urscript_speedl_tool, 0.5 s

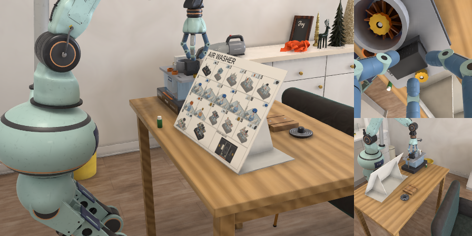R 57 280 1506, -3 100 0, 76 2 -65, 39, tips 0 -28 146, 23 13 146, -24 14 147. Base. Camera 496, -1 34 94, 100 4 0

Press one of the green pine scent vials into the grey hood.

speedl(in_tool([0.177, -0.059, 0.001, 0.10, -0.11, 0.00]), a=5)
rq_move(184)
set_thumb([0.000, 0.000, 0.000])
set_index([0.002, 0.002, 0.002])
set_middle([0.000, 0.000, 0.000])
set_base([0.000, 0.000, 0.000])
